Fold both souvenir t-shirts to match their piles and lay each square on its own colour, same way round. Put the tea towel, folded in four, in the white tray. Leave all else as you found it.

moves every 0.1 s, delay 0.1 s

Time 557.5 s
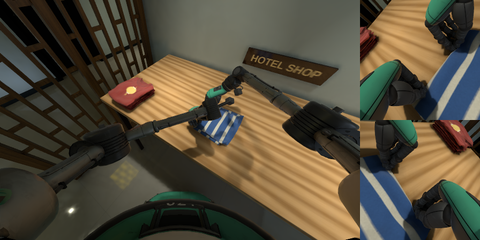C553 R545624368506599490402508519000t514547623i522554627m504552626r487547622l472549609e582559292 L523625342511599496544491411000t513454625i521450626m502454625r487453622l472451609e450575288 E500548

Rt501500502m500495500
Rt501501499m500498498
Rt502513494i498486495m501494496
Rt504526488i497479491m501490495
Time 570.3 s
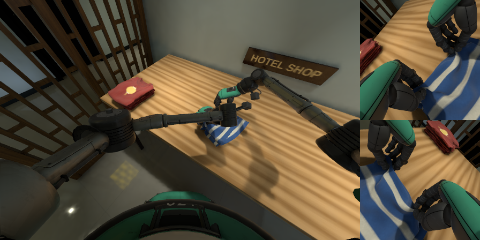C553 R556617360497600495404498529000t517545622i521559626m505553623r487551622l472553610e601560278 L533617336505600504540502408000t517454621i520440626m504443625r488447622l472446609e456564294 E500548

R508485493502502502500 L507484494501502502500m500508497
R507488493 L506487495502502502500
R505491495501501501500 L504491496r500501500
R503495497 L502496497i500520492m501508496l500501500
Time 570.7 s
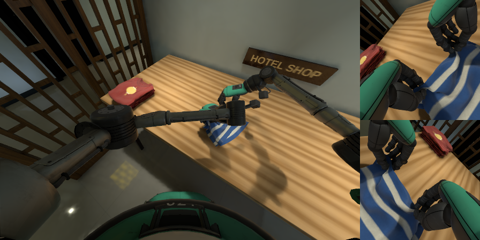C553 R558611358495600497405496531000t517545622i520559626m505553623r487551622l472553610e606559274 L535611334502600507537505407000t518454621i520440626m503444625r488448622l472446609e458562295 E500548

R501498499500500501500 L501498499
hold
Lt500479489
hold
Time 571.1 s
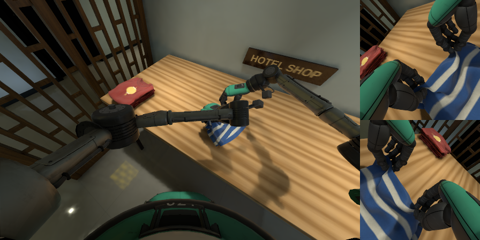C553 R559610357493600497405495531000t517545622i520559626m505553623r487551622l472553610e606559274 L535610334502600507537505407000t520454621i523440626m504444625r488448622l472447609e459562295 E500548

R501498499 L500498500
R502494498501501500500 L501494499501501501500
R504488497501502501500 L503488498502502502500
R506482496502502502500 L504482497502503502500e504489505
R508478495503503503500 L506478497502503502500e504481508
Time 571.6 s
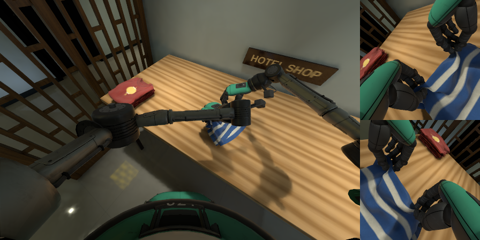C553 R560607357492600499406493533000t517545622i520559626m505553623r487551622l472553610e609558271 L536607334501600508536507407000t520454621i523440626m504444625r488448622l472447609e460560296 E500548

R509478495503504503500 L506477498503504503500e505479508
R510477495503505503500 L506477499503505503500e505482506
R510477494503505503500 L506477499503506503500
R510477494503506503500 L505476499504506503500
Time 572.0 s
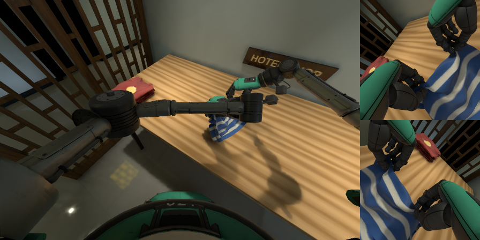C553 R564597355488599504408488538000t517545622i520559626m505553623r487551622l472553610e614554265 L538597333498599512529513405000t520454621i523440626m504444625r488448622l472447609e462552299 E500548

R511478494504507503500 L505477500504507503500
R511478494505508504500 L505478502505508503500
R511479494505509504500 L506479503505509503500
R511482495504509504500 L505481504505509503500
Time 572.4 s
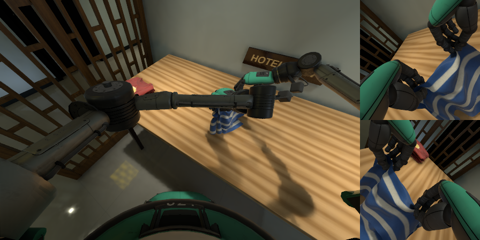C553 R568587352484598512414480547000t517545622i520559626m505553623r487551622l472553610e620549257 L541587334495598519518520404000t520454621i524440626m504444625r488448622l472447609e462547300 E500548

R511484495504509503500 L504483504505509503500
R509485495505509503500 L504485505505509503500
R509485495505510502500 L504486506505510502500e495488503
R509486495504510502500 L504486505505510502500e494488503
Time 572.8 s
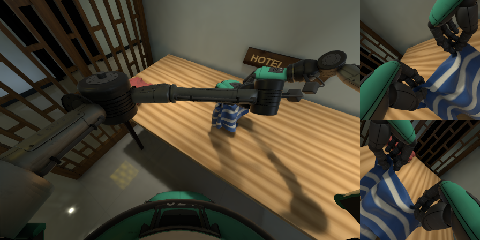C553 R572580351482596521422473556000t517545622i520559626m505553623r487551622l472553610e625542248 L543580336493596527504527404000t520454621i524440626m504445625r488448622l472447609e461542301 E500548

R508487495504510502500 L503487505505510502500e493489503
R507489495504510502500 L503488506505510501500
R507489495505510502500 L503488507504510501500
R506490495505510501500 L503489506504510501500
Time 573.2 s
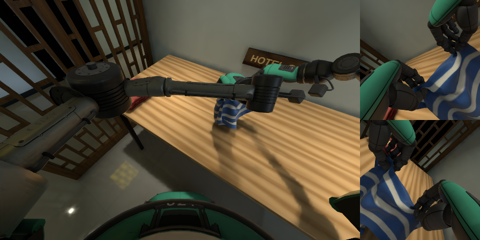C553 R576575349484594530432467566000t516545622i520559626m505553623r487551622l472553610e627533240 L544575339496594535489534407000t520454621i524440626m504445625r488448622l472447609e457539303 E500548

R506491495504510501500 L503490506504510501500
R505491495504510501500 L502491506504510501500
R505492495504510501500 L502492506504510500500e489501502
R504493495503509500500 L502493507504509500500
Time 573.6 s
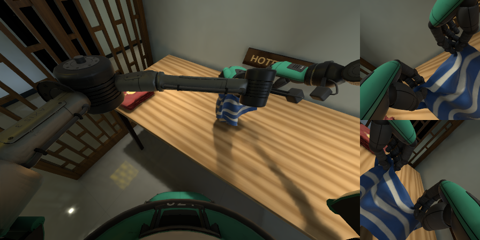C553 R579571347487591538443462572000t516545622i520559626m505553623r487551622l472553610e627523234 L546571342499592540474539411000t520454621i524440626m504445625r488448622l472447609e453537304 E500548

R503496496502508500500e499488491 L502495505503508500500
R502497498502505500500 L501496504502505500500
R501498499
hold
